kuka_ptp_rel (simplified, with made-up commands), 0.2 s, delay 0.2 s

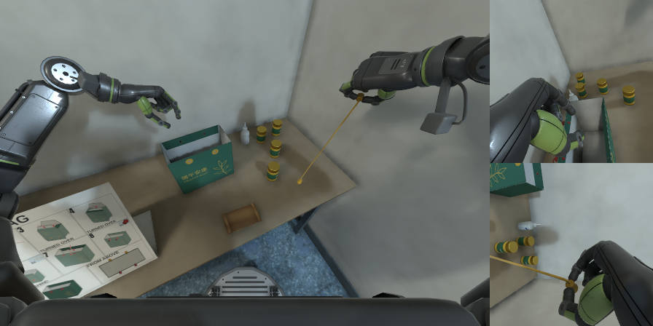R joints 70 66 -33 119 76 -77 -25, 489 -282 1202, 59 -26 -77, 49 87 9, 5, tips 18 30 107, 19 55 108, 7 45 64, -10 43 57, -22 41 52. L joints 65 57 -43 92 105 -69 -8, 519 221 1117, -5 -41 -91, -74 63 -24, 14, tips 15 -26 124, 16 -67 125, 6 -44 74, -10 -40 66, -22 -39 60. Torso joints 447. Base. Head 0 50. Camera 100 0 1412, 64 0 -77, 0 -100 0

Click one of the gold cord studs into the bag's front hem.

R: PTP_REL {A1 -2.12, A2 0.17, A3 1.54, A4 1.17, A5 7.22, A6 3.61, A7 -3.81}
R: GRIP(0.0)
R: SET_middle({middle_x 0.0, middle_y 0.0, middle_z -1.0})
R: SET_ring({ring_x 0.0, ring_y 0.9, ring_z -1.1})
L: PTP_REL {A1 0.77, A2 -2.25, A3 -0.75, A4 -3.97, A5 1.59, A6 -3.70, A7 -2.52}
L: GRIP(14.2)
